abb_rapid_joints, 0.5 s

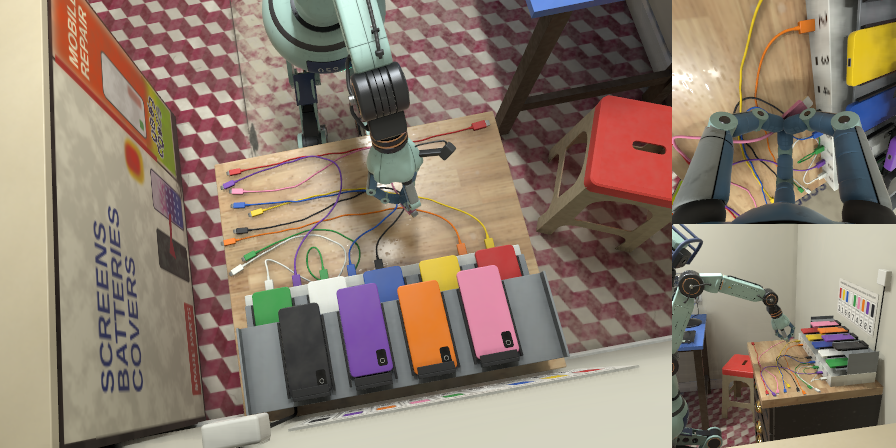R joints -6 4 92 2 46 45, 562 64 98, 40 9 -91, 70 -67 24, 1, tips 0 -8 132, 7 4 129, -6 6 132. Torso joints 60. Base. Camera 867 -41 1054, -28 -2 -96, 17 98 -7
MoveAbsJ [-5.8,3.7,92.4,2.3,46.4,45.2], vmax, fine, tool0;
g_MoveTo 0.6;
Set_thumb [0.0,-8.4,132.0];
Set_index [7.1,3.7,128.9];
Set_middle [-6.5,5.5,132.4];
Set_torso [60.3];
Set_base [0.0,0.0,0.0];

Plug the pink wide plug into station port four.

MoveAbsJ [-9.7,11.7,91.9,-16.5,39.1,81.4], vmax, fine, tool0;
g_MoveTo 0.0;
Set_thumb [0.0,-3.3,128.4];
Set_index [3.8,1.9,127.1];
Set_middle [1.0,-0.2,125.9];
Set_base [0.2,0.0,0.0];
